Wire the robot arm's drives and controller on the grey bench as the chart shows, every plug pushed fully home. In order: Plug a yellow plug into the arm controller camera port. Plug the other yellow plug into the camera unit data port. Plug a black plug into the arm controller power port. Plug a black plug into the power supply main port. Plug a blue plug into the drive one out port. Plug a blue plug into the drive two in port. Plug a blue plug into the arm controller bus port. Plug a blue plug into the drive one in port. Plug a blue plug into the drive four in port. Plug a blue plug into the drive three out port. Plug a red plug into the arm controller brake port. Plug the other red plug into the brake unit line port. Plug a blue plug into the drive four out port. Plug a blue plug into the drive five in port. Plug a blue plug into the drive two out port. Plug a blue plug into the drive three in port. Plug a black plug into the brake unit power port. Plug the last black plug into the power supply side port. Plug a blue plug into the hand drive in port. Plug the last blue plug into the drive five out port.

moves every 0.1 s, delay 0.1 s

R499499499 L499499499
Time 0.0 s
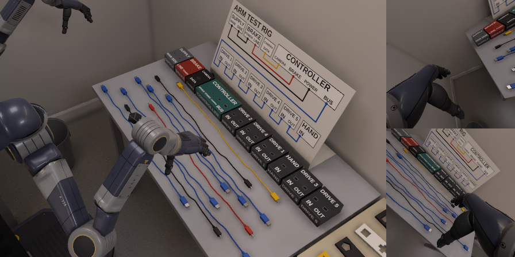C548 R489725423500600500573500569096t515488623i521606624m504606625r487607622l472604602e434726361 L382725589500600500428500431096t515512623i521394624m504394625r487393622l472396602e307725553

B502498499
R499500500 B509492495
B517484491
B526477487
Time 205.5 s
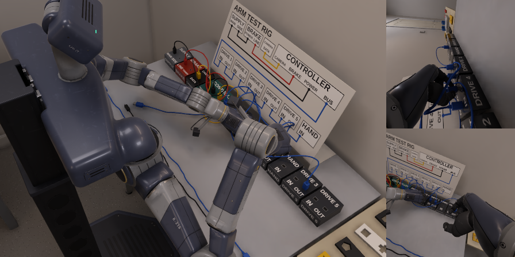C548 R539701414482594529585500553014t515526625i515568625m506543574r490541566l478539560e505711339 L549762480570564532447517583001t512463623i516439626m507455562r490457556l478458551e439738533

L499513506t508466483i508541477
hold
hold
hold
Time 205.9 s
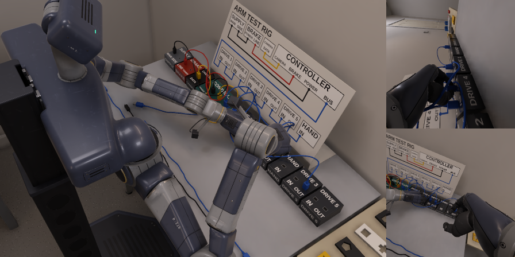C548 R539701414482594529585500553014t515526625i515568625m506543574r490541566l478539560e505711339 L549764480571563529447521582000t509459622i515436627m507455562r490457556l478458551e436740532

L502504501505499504500t510470485i508541479
L503499497508499506500t508480491i506534485m500501503r500501502l500501501
L503499497t506498499i502513495r500501504l501501503
L502500499502500502500t504511501i500496499m500501510r500502508l501502507
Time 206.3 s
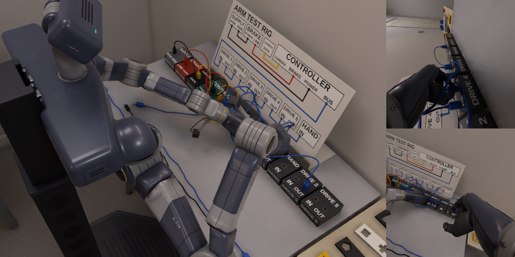C548 R540701415482594529585500553014t515526625i515568625m506543574r490541566l478539560e505711339 L549764480568565534446513583001t511463623i516439626m507455564r490458557l478459551e440738532

Lt504511501i499492499m500501506l500502505
Lt503511501i499491500r500501505l500501502
L498499500t501505500i499496500m500500502l500500502
Lt500501500
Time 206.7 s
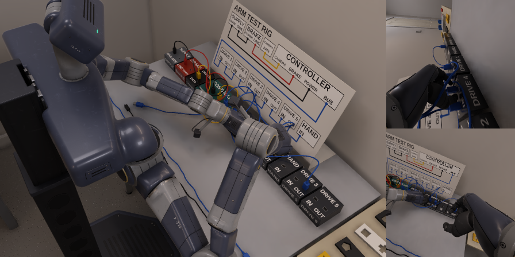C548 R540701415482594529585500553014t515526625i515568625m506543574r490541566l478539560e505711339 L550764480567565535446512583016t515475624i515431625m507456571r490460565l478461557e442737532

L498500500i500501500m500500502
L498500500m499500502l500500501
hold
Lm500500501
Ll501500501
hold
L495496499t501499500
L489488496
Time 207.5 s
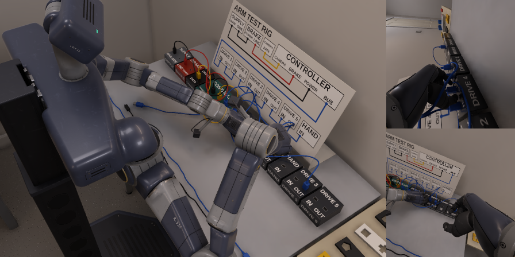C548 R540701415482594529585500553014t515526625i515568625m506543574r490541566l478539560e505711339 L550764479567565535446512583016t515475624i515432625m506457574r490460566l479461560e441737532

L485478493499499499500e498499503
L484469492496497498500e497501501
R492503510499498501500 L483463493493494496500e494506497
R480512527499495503500 L482459495489492493500e491512493
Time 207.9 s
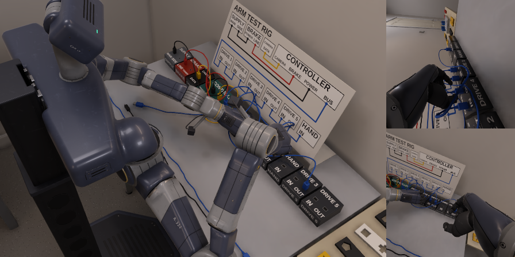C548 R540701415482594529585500553014t515526625i515568625m506543574r490541566l478539560e505711339 L544755477568565534444515582015t516474624i515432625m506457574r490460566l479461560e440738533

R472517539499493505500 L479460501487491492500
R469518542499492506500e518500517 L475464510486491493500
R469518541499492506500e518499518 L472468516485491493500
R470517540499492506500e520500522 L470472520485491493500
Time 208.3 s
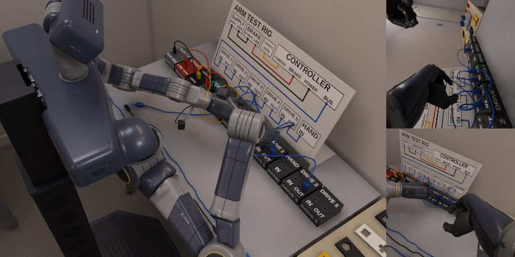C548 R529708429472593525579507561014t515526625i515568625m506543574r490541566l478539560e512712344 L535738477570564531437536569015t516474624i515432625m506457574r490460566l479461560e433744530

R470518540499492506500e521501526 L467477525485492494500
R469518541499492506500e522501529 L465482530484493495500
R470518541499492506500e521502532 L463484534484493496500
R470518541499492505500e520503535 L462485536483493498500
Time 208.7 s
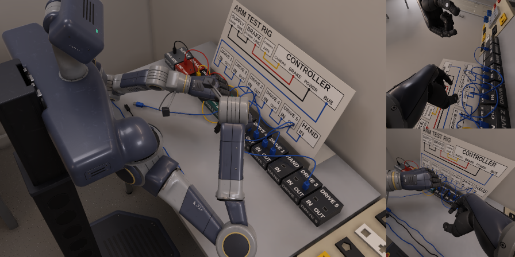C548 R516716447461590519569516570014t515526625i515568625m506543574r490541566l478539560e521712355 L521727488573564524434556549015t516474624i515432625m506457574r490460566l479461560e414753526

R470518541500492505500e517504537 L462486536483494499500
R470518541500492506500e515505538 L462487536483494500500
R470518540500493506500 L462486537483494502500
R471518540500493506500 L463487537483494504500
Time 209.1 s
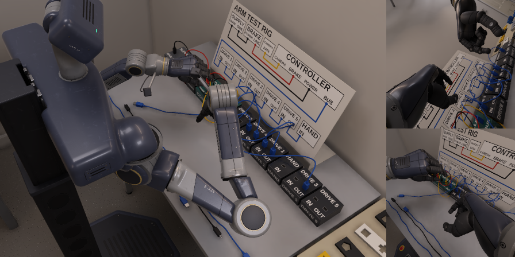C548 R502724466451586512558522578014t515526625i515568625m506543574r490541566l478539560e529713372 L505721504573567514432568526015t516474624i515432625m506457574r490460566l479461560e394755521

R471518541501492506500 L463487537483494506500
R471518541502492506500e501510540 L463486537483495507500
R471518540502493506500e499509537 L463486537484495508500
R471518540502493506500 L463486537485494510500
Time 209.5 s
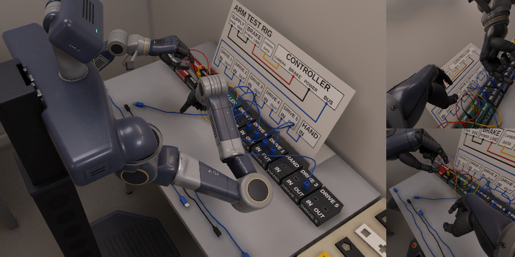C548 R489732484442581505545527585014t515526625i515568625m506543574r490541566l478539560e532717391 L488715520567575502425567502015t516474624i515432625m506457574r490460566l479461560e378747525

R471518540503493506500 L463485536486494511500
R471519539505494506500 L464485536487494512500e482472516
R471519539507495504500 L464485536488493513500e495479517
R472518538509496503500 L465485536488493513500e499480518
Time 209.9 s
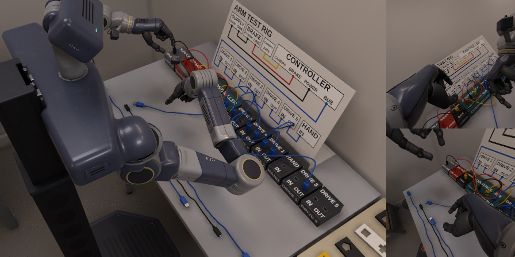C548 R475741502434575501533528590014t515526625i515568625m506543574r490541566l478539560e528723408 L471709536554583490417552481015t516474624i515432625m506457574r490460566l479461560e368736531

R473519536510498501500 L467485534489493513500
R473520533511500499500e484514521 L468485531490493514500
R474524527511501498500e484515515 L473488526491492514500
R478529520511502497500e483519507 L482491519491491514500
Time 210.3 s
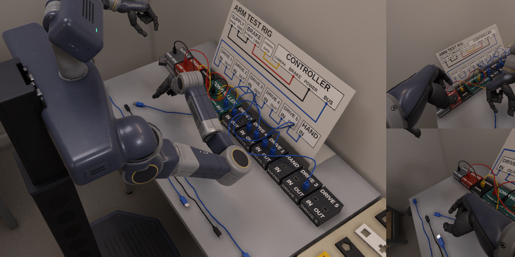C548 R462750519432573508528516595014t515526625i515568625m506543574r490541566l478539560e521729420 L456703551538590481411530464015t516474624i515432625m506457574r490460566l479461560e365724538

R482533513509502497500e483521501 L491495511491491514500
R484537507506501498500e483522499 L498497503492491514500
R489530503504501498500e486517498 L501499500495493511500
R495514500 L500499499498497505500
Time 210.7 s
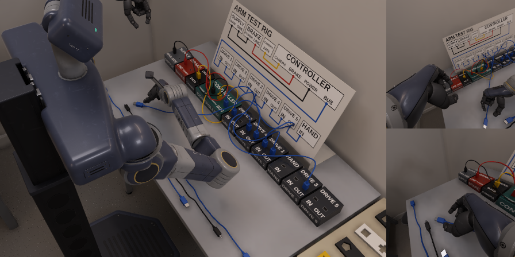C548 R453765526435574517529503596014t515526625i515568625m506543574r490541566l478539560e514737422 L450701557522593472414505450015t516474624i515432625m506457574r490460566l479461560e363709543

L499499498500499501500
hold
L500499499
hold
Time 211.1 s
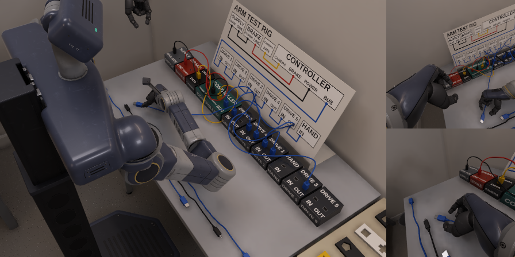C548 R451769526436575519530501596014t515526625i515568625m506543574r490541566l478539560e512739421 L450701557518594471415500447015t516474624i515432625m506457574r490460566l479461560e363706544

R501499499
R502499499
R502499498
hold
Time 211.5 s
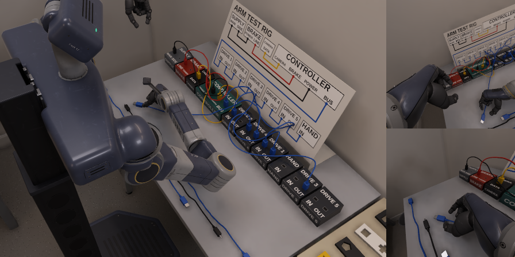C548 R452769526436575519530501595014t515526625i515568625m506543574r490541566l478539560e512739421 L450701557518594471415500447015t516474624i515432625m506457574r490460566l479461560e363706544

hold
R490504503i500499500
R482508508500499501500
R483510508
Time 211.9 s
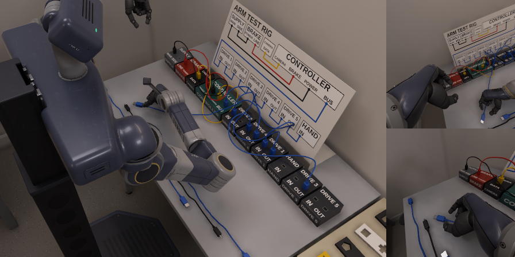C548 R451769527436575519530501595014t515526625i515568625m506543574r490541566l478539560e511740422 L450701557518594471415500447015t516474624i515432625m506457574r490460566l479461560e363706544

R488510505501499500500t500505500i500496500
R494510501t500506500i500495500
R498509499t500506500i500495500
R500506498t500505500i500495500
